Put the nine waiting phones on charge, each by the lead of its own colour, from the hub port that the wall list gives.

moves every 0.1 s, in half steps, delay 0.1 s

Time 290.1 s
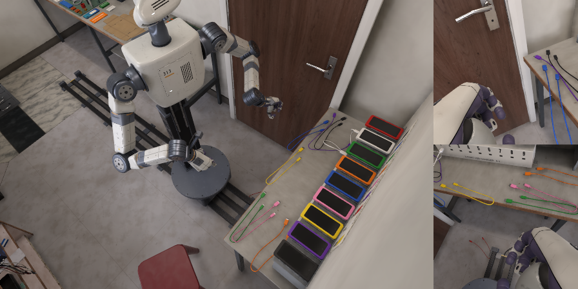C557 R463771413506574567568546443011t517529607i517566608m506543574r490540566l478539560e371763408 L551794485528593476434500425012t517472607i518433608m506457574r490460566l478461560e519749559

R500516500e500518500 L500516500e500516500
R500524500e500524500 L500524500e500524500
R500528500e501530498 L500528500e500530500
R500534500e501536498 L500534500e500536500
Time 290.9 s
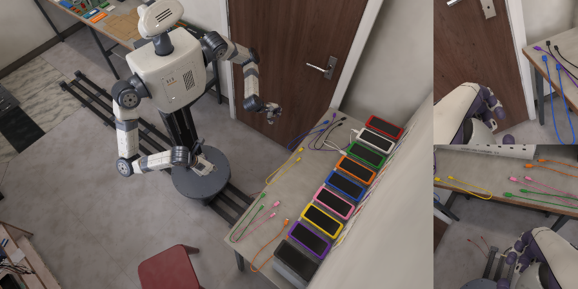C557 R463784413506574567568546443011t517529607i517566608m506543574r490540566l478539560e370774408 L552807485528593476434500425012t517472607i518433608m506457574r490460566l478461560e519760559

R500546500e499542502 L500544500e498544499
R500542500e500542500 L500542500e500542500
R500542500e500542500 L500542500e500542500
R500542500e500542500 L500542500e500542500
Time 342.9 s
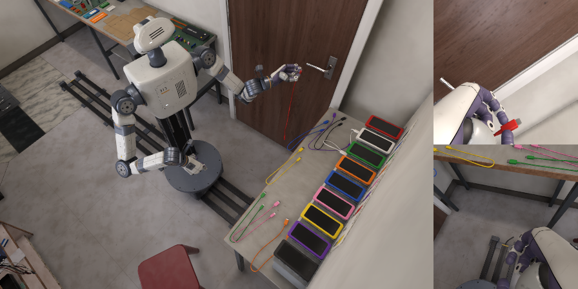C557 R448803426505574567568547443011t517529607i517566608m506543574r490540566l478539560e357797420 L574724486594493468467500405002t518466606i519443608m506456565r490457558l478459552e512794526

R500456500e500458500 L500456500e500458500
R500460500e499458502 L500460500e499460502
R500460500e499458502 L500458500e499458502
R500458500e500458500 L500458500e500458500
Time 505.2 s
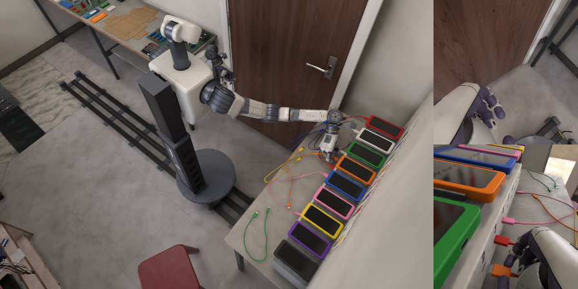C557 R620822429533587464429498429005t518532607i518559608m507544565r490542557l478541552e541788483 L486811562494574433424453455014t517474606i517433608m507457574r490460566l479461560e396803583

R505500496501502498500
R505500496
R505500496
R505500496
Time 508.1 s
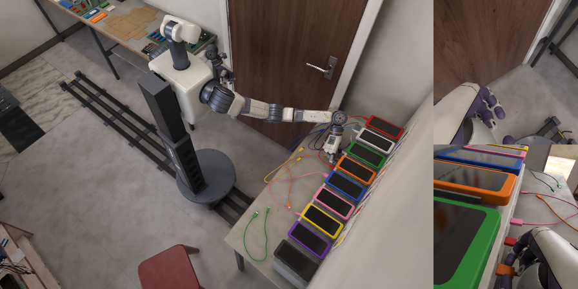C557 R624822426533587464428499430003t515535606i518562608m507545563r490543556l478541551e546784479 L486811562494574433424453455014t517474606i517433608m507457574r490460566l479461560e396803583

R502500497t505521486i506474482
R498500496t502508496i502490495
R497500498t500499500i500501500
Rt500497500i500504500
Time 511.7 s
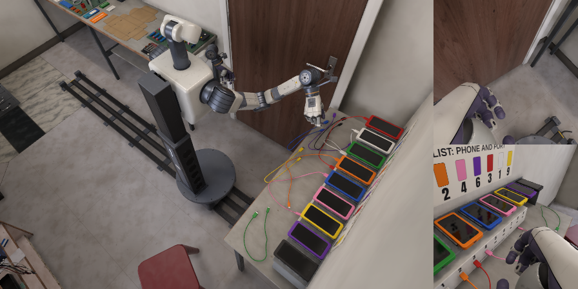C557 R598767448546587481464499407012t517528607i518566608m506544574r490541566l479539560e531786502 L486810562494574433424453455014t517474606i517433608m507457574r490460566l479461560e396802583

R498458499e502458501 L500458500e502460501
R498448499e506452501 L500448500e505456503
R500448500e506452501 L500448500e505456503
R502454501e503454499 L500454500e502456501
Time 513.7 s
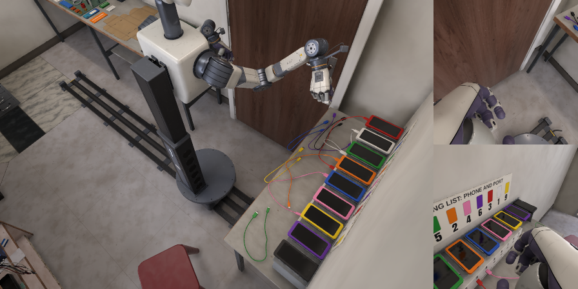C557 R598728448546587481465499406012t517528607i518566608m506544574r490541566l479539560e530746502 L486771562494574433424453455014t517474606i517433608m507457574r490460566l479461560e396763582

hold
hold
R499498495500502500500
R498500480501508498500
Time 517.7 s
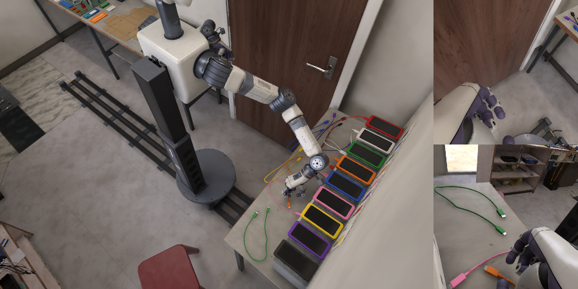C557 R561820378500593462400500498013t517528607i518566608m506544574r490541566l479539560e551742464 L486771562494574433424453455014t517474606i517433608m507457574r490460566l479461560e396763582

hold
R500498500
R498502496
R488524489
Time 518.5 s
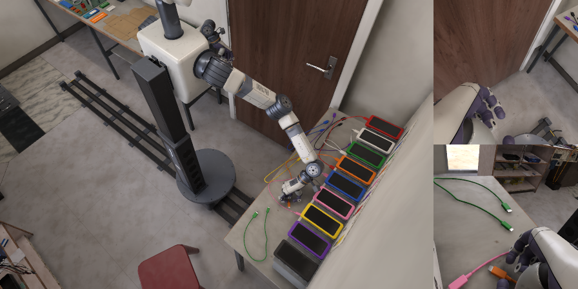C557 R557829375501593463400499497013t517528607i518566608m506544574r490541566l479539560e547747458 L486771562494574433424453455014t517474606i517433608m507457574r490460566l479461560e397763582

R497526501
hold
R500504500
hold
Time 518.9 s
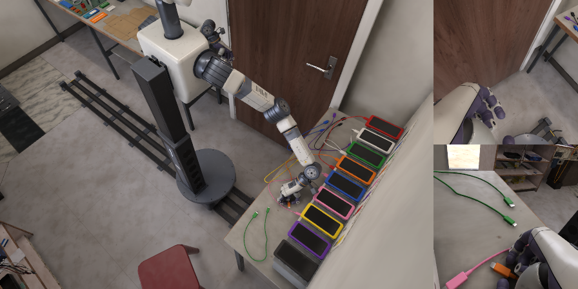C557 R557833374501593463400500496012t518528606i518566608m506544574r490541566l479539560e544750455 L486771562494574433424453455014t517474606i517433608m507457574r490460566l479461560e397763582

hold
Rt500505500i500495500
hold
Ri501495500
Ri501495500
Ri501495500
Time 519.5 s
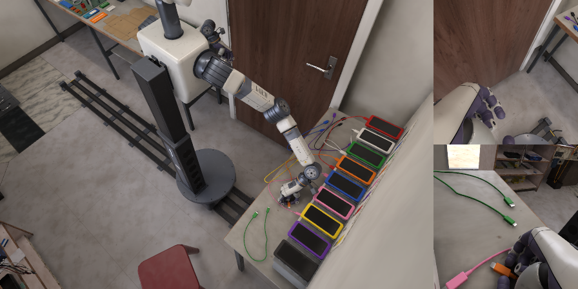C557 R557833374501593463400500496006t518532606i518562608m506544574r490541566l479539560e544750455 L486771562494574433424453455014t517474606i517433608m507457574r490460566l479461560e397763582

Rt499498500i500495500
Rt499496500i500495500
Rt500501500i500499499
Rt500505499i500497498m500500498r500500498l500500499
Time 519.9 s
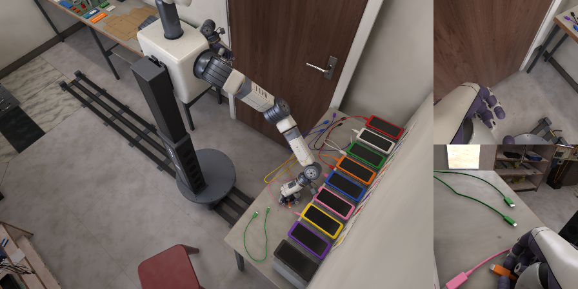C557 R556833374501593463400500497004t518531606i518557608m506544574r490541566l479539560e544750455 L486771562494574433424453455014t517474606i517433608m507457574r490460566l479461560e397763582

Rt501508497i501495496m500500497r500500497l500500497
R500498500t500507497m500500497
R500494500t500507497i501492496m500500497r500500497l501500497
R500486500t500505498i501493497m500500497r500500497
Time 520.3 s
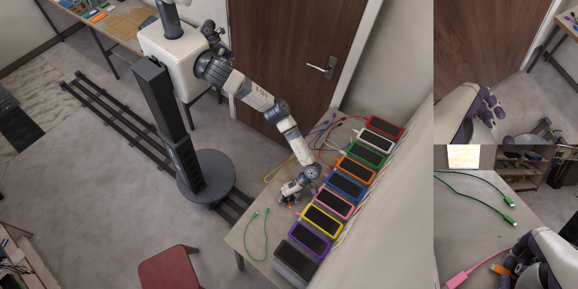C557 R557833374501593463400500496002t518534606i519557607m506544572r490540564l479539557e544750455 L486771562494574433424453455014t517474606i517433608m507457574r490460566l479461560e397763582

R500478500t500503499i501495498m500500497l501501498
R500470500t500502499i501496498m500500497r500500497l500500498
R500462500m500500497l500500498
R500466500m500500497r500501498l500501498
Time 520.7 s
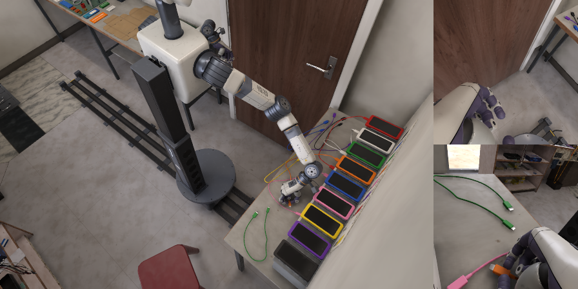C557 R557829374501593463400500496002t518534606i519557608m507544568r490540561l479540555e546748458 L486771562494574433424453455014t517474606i517433608m507457574r490460566l479461560e397763582

hold
R500496500
hold
hold
R504462505500498500500
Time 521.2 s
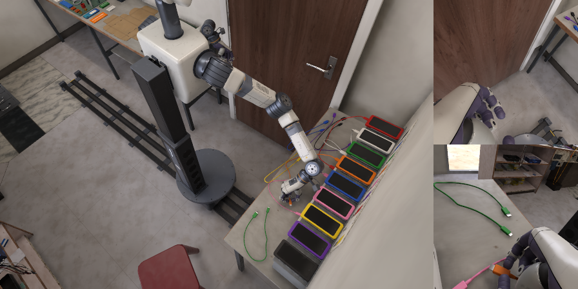C557 R557825374501593463400500496002t518534606i519557608m507544565r490541559l479541553e547747460 L486771562494574433424453455014t517474606i517433608m507457574r490460566l479461560e397763582

R508422509500496500500
R510400515500494500500e531456555
R510396515500494500500t500503498i501495497r500501499
R510394515500494500500t500504498i501494497m500501499r500501498l500500499
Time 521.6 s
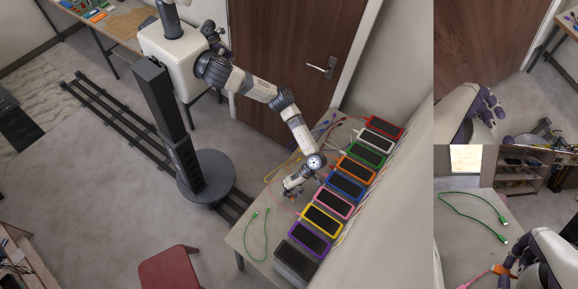C557 R558812376502593463400500494002t518534606i519557608m507544565r490541559l479541553e551742468 L486771562494574433424453455014t517474606i517433608m507457574r490460566l479461560e397763582

R512396516500494500500m500501498l500501499
R516398521499492502500t500505497i501493496r499501498l500501499
R524406530499486502500t500506497i501492496e512456551
R538432550499476502500i501492495l500500499e499464566
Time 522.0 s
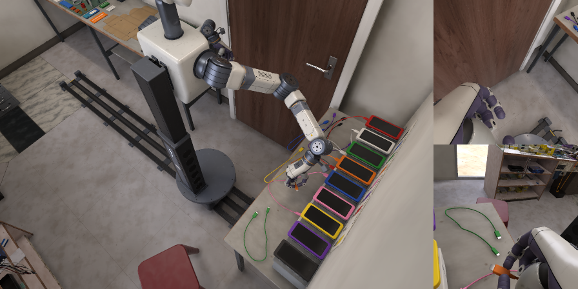C557 R561790380504593463401500489002t518534606i519557608m507545564r490542557l478542552e555733477 L486771562494574433424453455014t517474606i517433608m507457574r490460566l479461560e397763582

R551462568499468502500e483478578
R558486579497464501500i502492495e470492580
R562496581497464501500t500505497i501493496m500500499e466496575
R561502579499462502500t500503498i501495497e466496568
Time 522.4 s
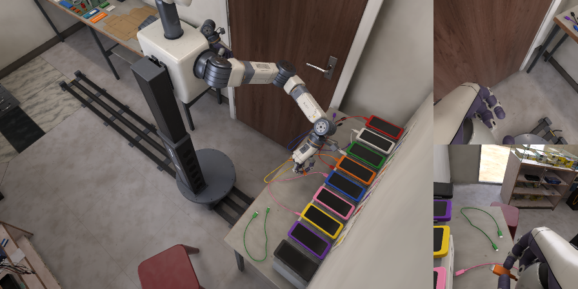C557 R570780392511593464405499469002t518534606i518557608m507545563r490543556l478542551e552727492 L486771562494574433424453455014t517474606i517433608m507457574r490460566l479461560e397763582

R561502579500462500500t500502499i501496498m500500501l500500501
R561500579500462500500r500500501
R559502578499462502500l501499501
R560506576499462502500m500500501r500500501e469492542
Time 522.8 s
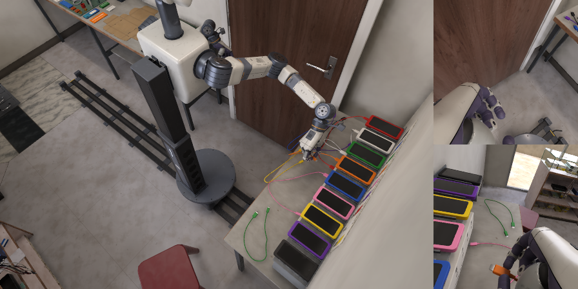C557 R583780409520593468417498444002t518534606i519557608m507545564r490543556l478542551e545726505 L486771562494574433424453455014t517474606i517433608m507457574r490460566l479461560e397763582

R563516571500464500500e484472537
R559542546500472500500e507472511
R554570519500482500500e514502483
R540578495500492500500e514530464
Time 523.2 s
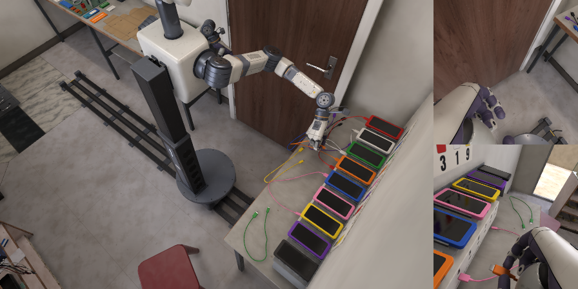C557 R596784423526593473433497425002t518534606i519557608m507545564r490543557l478541552e542723512 L486771562494574433424453455014t517474606i517433608m507457574r490460566l479461560e397763582

R525568484t500503498i501495497e511536460
R512540486t500504497i501494496m500500499r500500499l500501500
Rt500505497i501493496l500501499
Rt500502499i500495498
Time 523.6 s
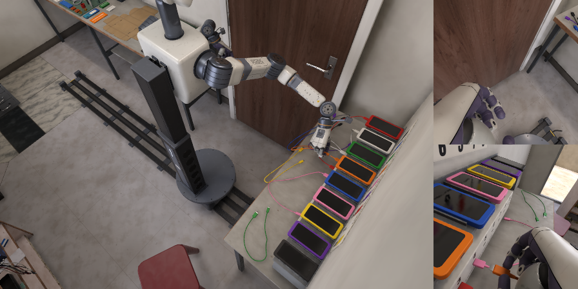C557 R602797422527593474436497423002t518534606i519557608m507545564r490542557l478541552e544729505 L487771562494574433424453455014t517474606i517433608m507457574r490460566l479461560e397763583

Ri500496498
Rm500500501r500500501l501499501
hold
R511500493
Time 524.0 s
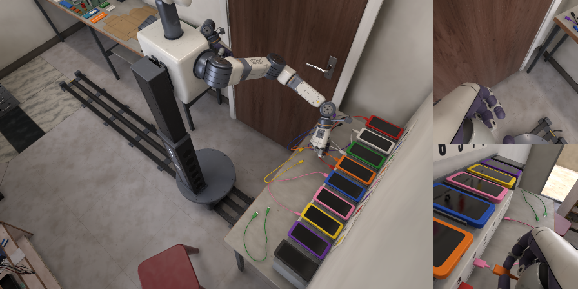C557 R602797422527593474436497423002t518534606i518557609m507545564r490542557l478542551e544729505 L486771562494574433424453455014t517474606i517433608m507457574r490460566l479461560e397763583

R529500477502500501500
R537500468503500502500
R534502469502502504500
R524502479
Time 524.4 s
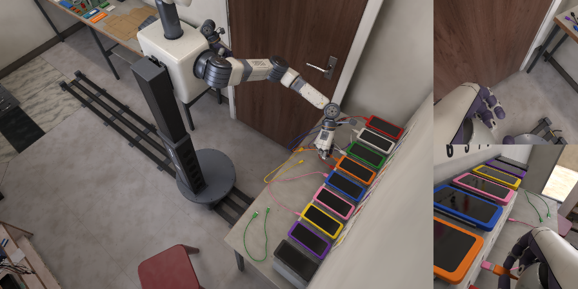C557 R607797418527593475436498423002t518534606i518557609m507545564r490542558l479541552e548729499 L486771562494574433424453455014t517474606i517433608m507457574r490460566l479461560e397763583

hold
hold
hold
hold
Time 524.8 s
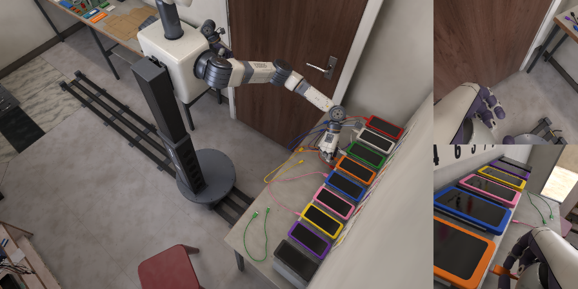C557 R610797416525593475435497424002t518534606i518557609m507545564r490542558l479541552e550729495 L486771562494574433424453455014t517474606i517433608m507457574r490460566l479461560e397763582

hold
R504500498502498501500
R504498498503498502500
R504498498
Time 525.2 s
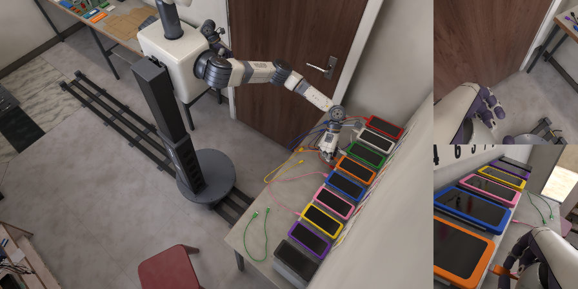C557 R610797416525594475436497423002t518534606i518557609m507545564r490542558l479541552e550729495 L486771562494574433424453455014t517474606i517433608m507457574r490460566l479461560e397763583

R505500496
R506502494
R506500494
hold
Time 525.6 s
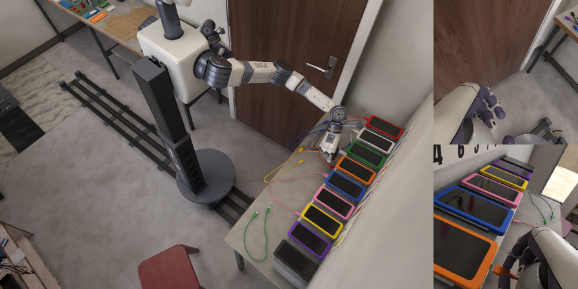C557 R611797415525594477436498423002t517534606i518557609m507545564r490542558l479541552e551729493 L486771562494574433424453455014t517474606i517433608m507457574r490460566l479461560e397763583

Ri501495497
Rt500503498i501494496
Rt500504498m500500499r500500499l500501499
Rt501507496i502491494l500501500
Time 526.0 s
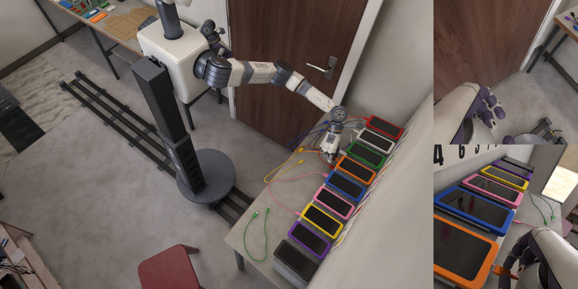C557 R611797415525594477436498423002t517534606i518557608m507545564r490542558l479541552e551729493 L486771562494574433424453455014t517474606i517433608m507457574r490460566l479461560e397763583

R504500498500502500500t502516491i504483488m500500501r500500501l500500501
R505500499500504500500t504526482i506475479r500500501
R508500498500508500500t505528479i507473476m500499500r500500499l501500500
R509500496500508500500t505529478i507472475m500500499r500501498l500500499
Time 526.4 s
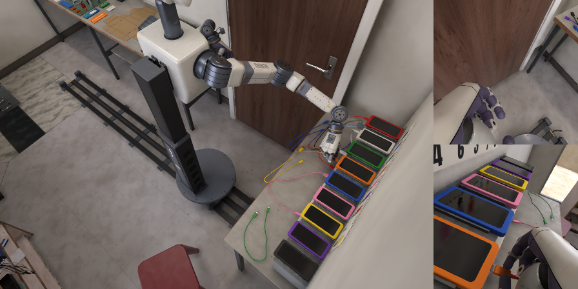C557 R611797415525594476435498424002t517534606i518557608m507545565r490542558l478541553e552729492 L486771562494574433424453455014t517474606i517433608m507457574r490460566l479461560e397763583

R509500496m500500498
Ri507471474l500500499e506492494
hold
hold
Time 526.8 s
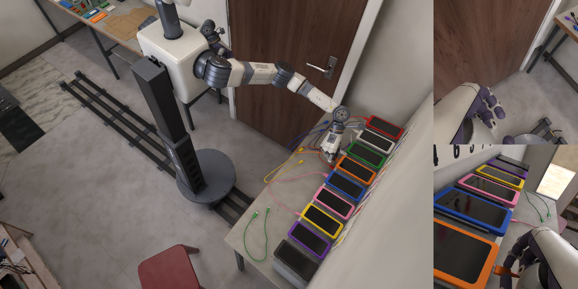C557 R612797414523594475432498427000t516536606i518558609m507545563r490543556l478541551e553728491 L486771562494574433424453455014t517474606i517433608m507457574r490460566l479461560e397763582

hold
R507500500498506499500
R507500500497510498500
R511502497498508499500
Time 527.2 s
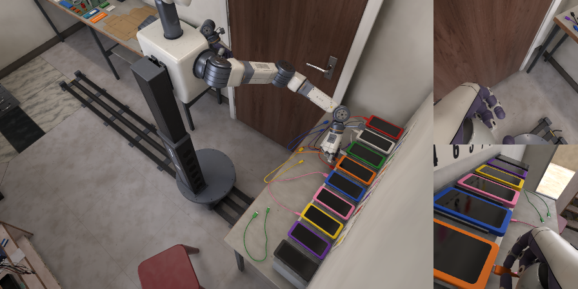C557 R612797415523594475431498428000t516536606i519558609m507545563r490543556l478541551e553728490 L486771562494574433424453455014t517474606i517433608m507457574r490460566l479461560e396763582

R513500494
R514500492
R515500490
Rt506526480i508469473
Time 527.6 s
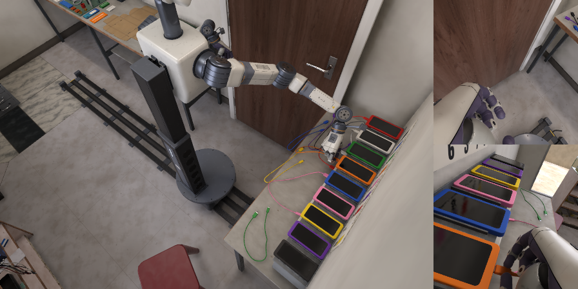C557 R613797414523594473428497430000t516537606i518559609m507545563r490543556l478541551e554728488 L486771562494574433424454455014t517474606i517433608m507457574r490460566l479461560e396763582

hold
hold
hold
hold
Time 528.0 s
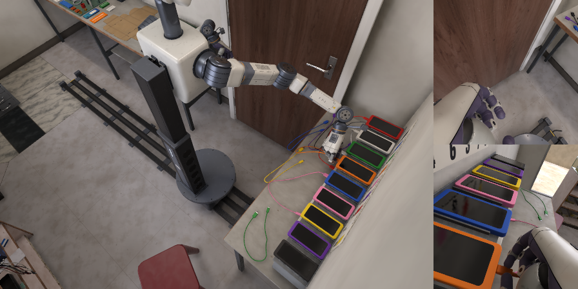C557 R613797414523594473428497430000t515537605i518559609m507545563r490543556l478541551e554728487 L486771562494574433424453455014t517474606i517433608m507457574r490460566l479461560e396763582

R502500497t505521486i506474481
R498500496t502508496i502490495
Rt500499500i500501500
R499502497502500501500t500497500i499504500
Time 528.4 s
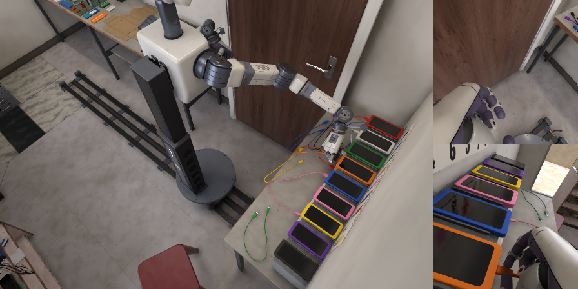C557 R613797414523593473428497430000t515536606i518558609m507545563r490543556l478541551e554728488 L486771562494574433424453455014t517474606i517433608m507457574r490460566l479461560e396763582

Rt500495500i499506500
R499500502t501492500i499508499m500499505r500498503l500499501
R494498506t502493501i500505499m500498507r500499503l501498505
R489494512t502497501i500502499m500499508r500498507l500499504
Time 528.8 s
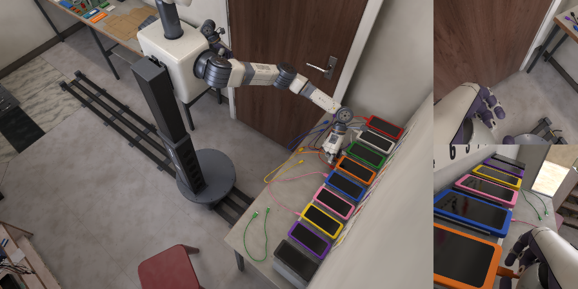C557 R613797413523594474428498430008t515531606i517564609m507544564r490542557l478541551e554728488 L486771562494574433424453455014t517474606i517433608m507457574r490460566l479461560e397763582

R479490520m500500506l500499503
R475488523i500499500m500501504r500500504l500500502
R481492517i500499500r500500502
Rr500500502l501500502
